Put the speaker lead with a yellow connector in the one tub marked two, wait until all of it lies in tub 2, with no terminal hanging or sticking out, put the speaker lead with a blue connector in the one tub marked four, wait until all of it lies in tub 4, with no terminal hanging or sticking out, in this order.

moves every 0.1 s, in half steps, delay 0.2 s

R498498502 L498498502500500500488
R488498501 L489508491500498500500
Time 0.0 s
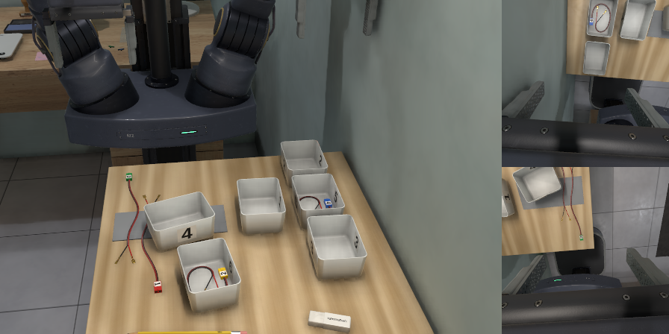C533 R438593472500600500401500487110e388536532 L540587490500600500401500487110e527536567

R472500498 L478522475500492500466
R464500496 L463536456500486500500
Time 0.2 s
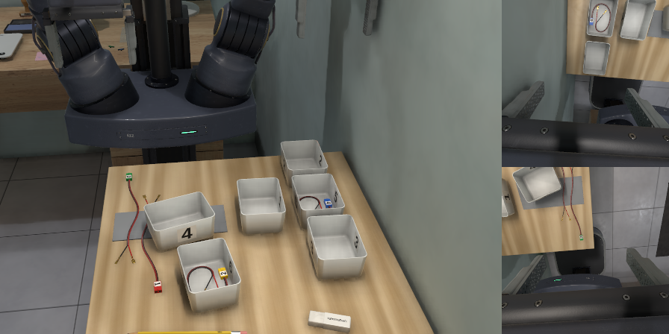C533 R437593472500600500401500487110e388536532 L540587489500600500401500487110e527536567

R466498498 L450548441500482500465
R478498499 L443556431500482500500
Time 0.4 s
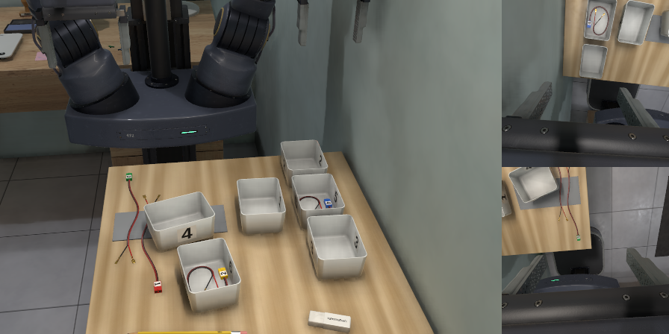C533 R434593471500600500401500487110e386536533 L537590486500600500401500483082e527536564

R490500501 L443558430498480500469
L443558430498480500500
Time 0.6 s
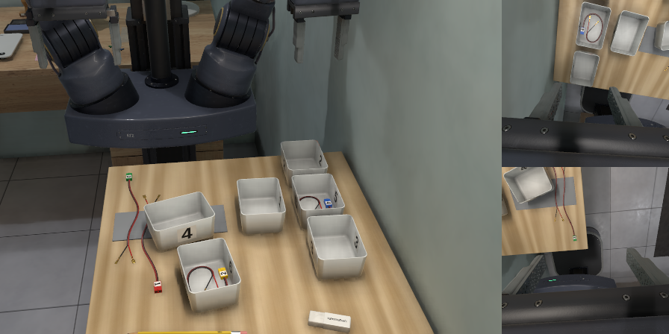C533 R431593471500600500401500487110e385536534 L531596479500600501403500476056e527537558

L443558430500480500472
L443558430498480500500
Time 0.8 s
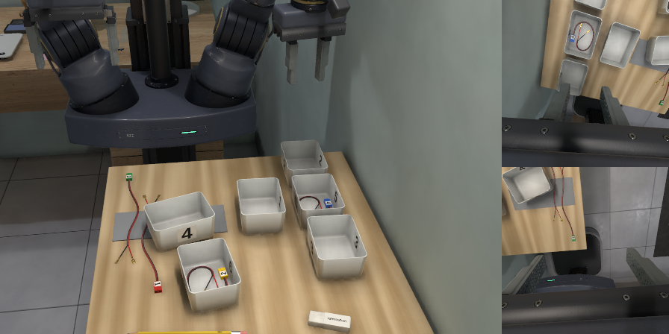C533 R430593471500600500401500487110e384536534 L525603470500600500405500469034e526538551

L443558430498480500500
L443558430498480500500
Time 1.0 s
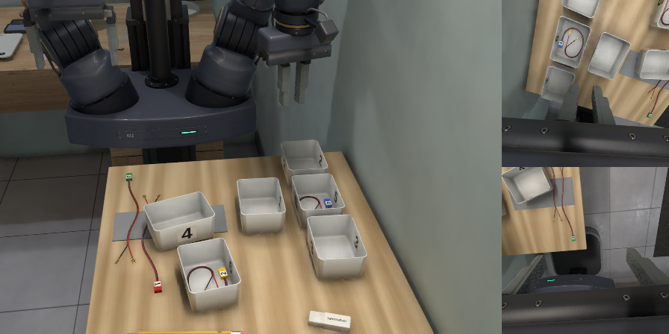C533 R430593471500600500401500487110e384536534 L519609462500600501408500462013e524541542

L443558430498478500500
L443556430498480500500
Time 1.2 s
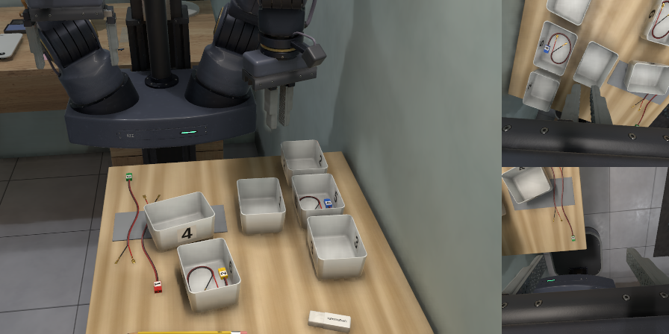C533 R430593471500600500401500487110e384536534 L513616455500600500411500455013e521544534

L445558429498480500500
L445558429500480500500
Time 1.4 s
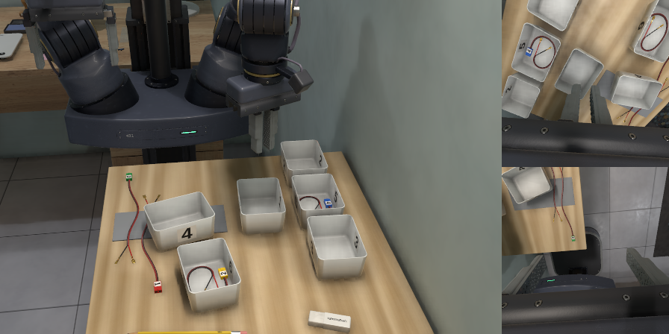C533 R430593471500600500401500487110e384536534 L506622447500600500415500448013e517548525

L445558429500480500500
L443558431498480500500
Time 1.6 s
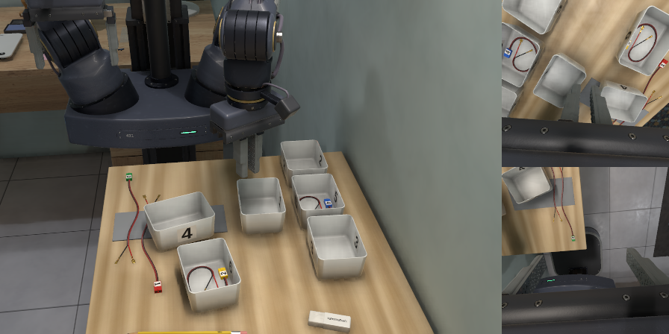C533 R430593471500600500401500487110e384536535 L500629439500600500419500441013e512554517

L450552437498482500500
L461542448498484500500
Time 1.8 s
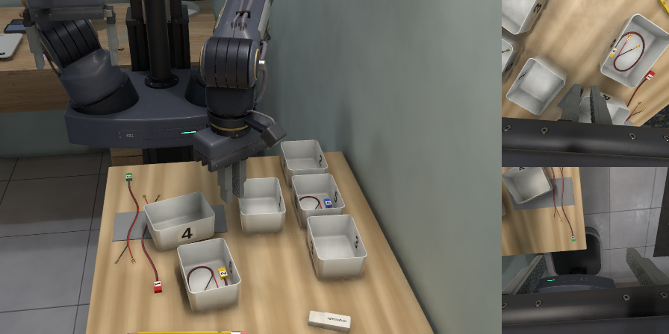C533 R430594471500600500401500487110e384536535 L494636431500600501424501435013e507562508

L472530464498488500500
L485514481
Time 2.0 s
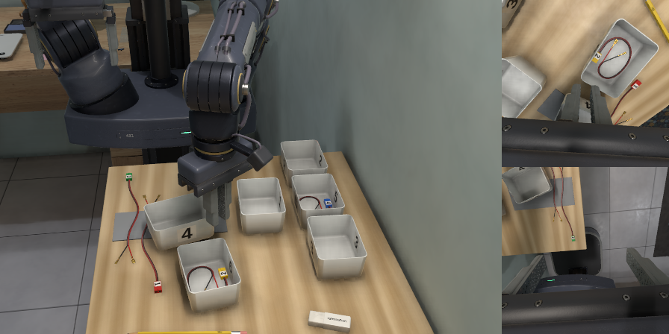C533 R430593471500600500401500487110e384536535 L488641424500600501429501430013e502571502

hold
hold
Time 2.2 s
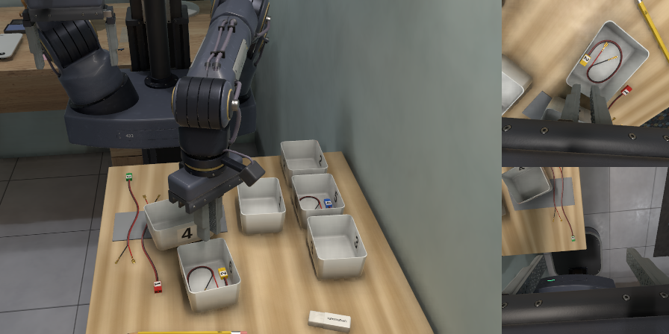C533 R430594471500600500401500487110e384536535 L486644420500600501431500427013e498578498

hold
hold
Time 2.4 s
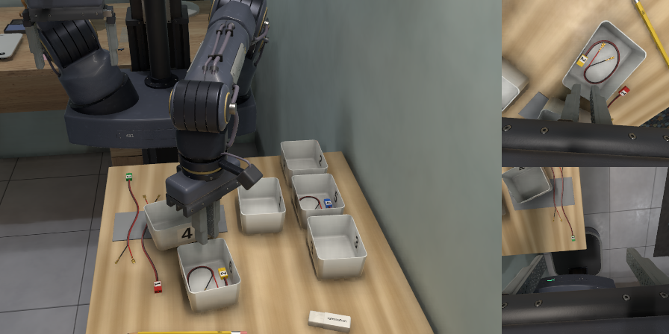C533 R430593471500600500401500487110e384536535 L485644420500600500431500427013e497580497

hold
R500498502
R500496504
hold
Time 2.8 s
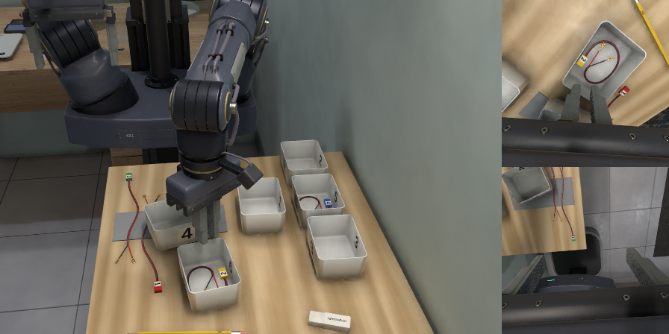C533 R430593471500600500401500487110e384536535 L485644420500600500431500428013e497580497

L500496504
hold
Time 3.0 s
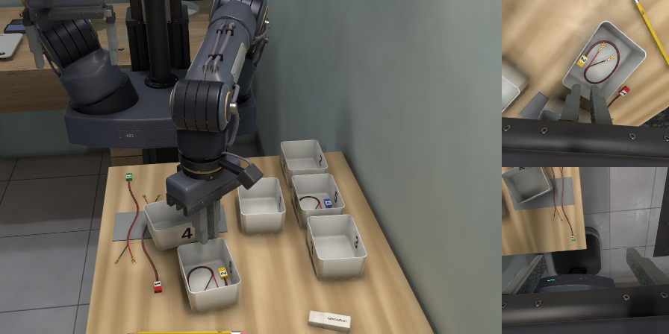C533 R430593471500600500401500487110e384536535 L486644420500600500431500428013e497580497

L500498502
L500504502
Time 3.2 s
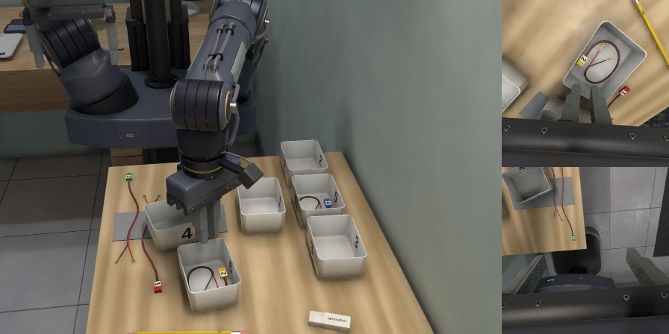C533 R430593471500600500401500487110e384536535 L486644420500600500431500428013e497579497

L498522502500506500500
L498542500500512500500
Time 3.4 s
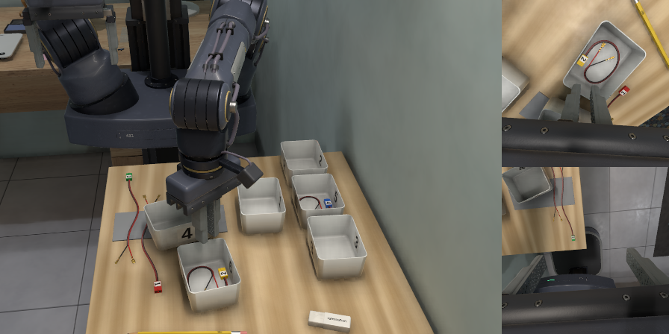C533 R430593471500600500401500487110e384536535 L485644420500600500431500428013e497579497

R500500502 L500554500
L500554502
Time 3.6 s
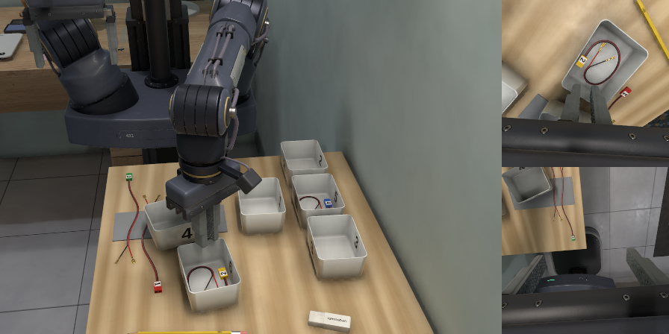C533 R430593471500600500401500487110e384536535 L485648420500600500429500430013e497580497

L500544502
L500534502
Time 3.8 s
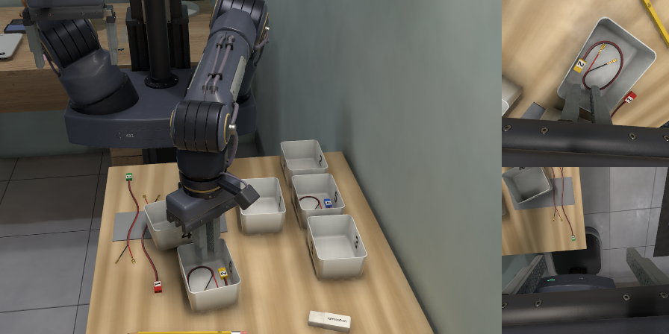C533 R430593471500600500401500487110e384536535 L485654420500600500427500431013e497582496

L500526502
L500520502
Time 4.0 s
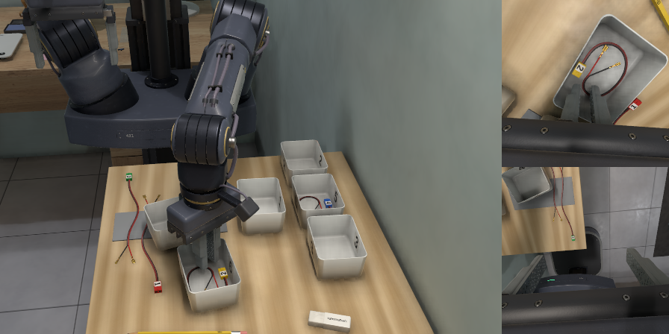C533 R430593471500600500401500487110e384536535 L485658419500600500427500431013e498584496

L500510502
hold
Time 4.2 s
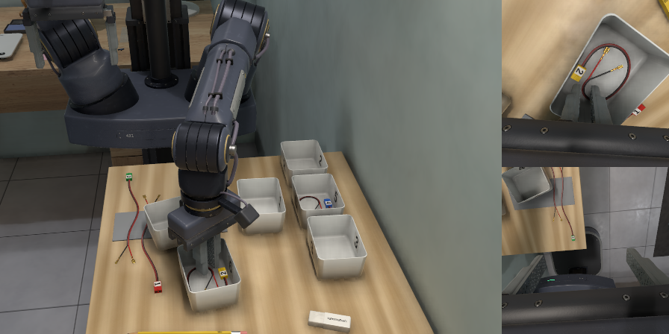C533 R430593471500600500401500487110e384536535 L485661419500600500427500431013e498585495

L500500504500500500493
hold
hold
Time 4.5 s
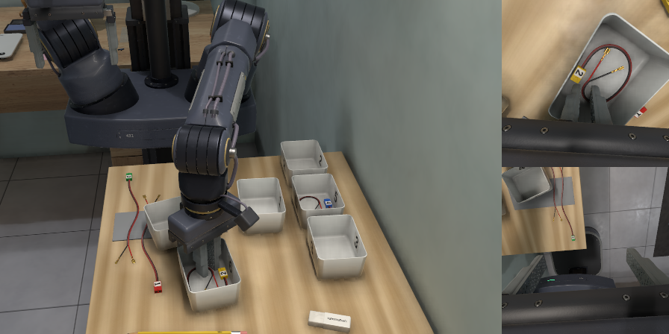C533 R430593471500600500401500487110e384536535 L485662419500600500427500431013e498585495

L500500502
hold
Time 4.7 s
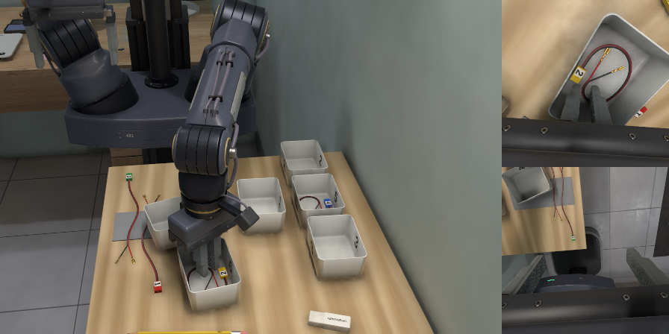C533 R430593471500600500401500487110e384536535 L485662420500600500427500431012e498585495

hold
hold
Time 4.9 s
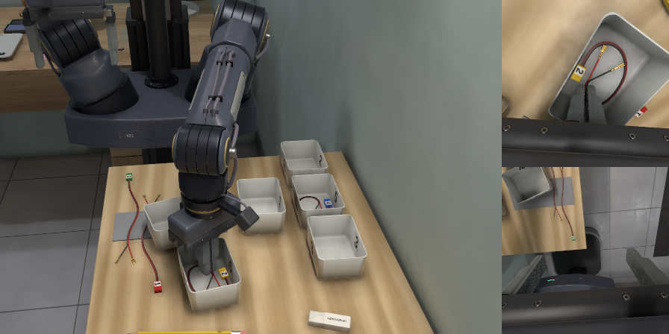C533 R430593471500600500401500487110e384536535 L485662420500600500427500431003e498585495

hold
hold
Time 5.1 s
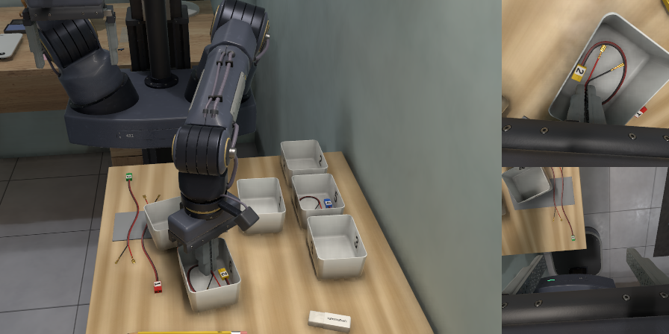C533 R430593471500600500401500487110e384536535 L485662420500600500427500431003e498585495

hold
L500500502500500500497
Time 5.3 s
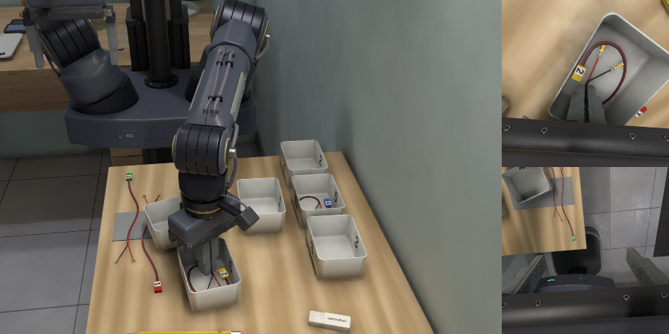C533 R430593471500600500401500487110e384536535 L485662420500600500427500431003e498585495

hold
hold
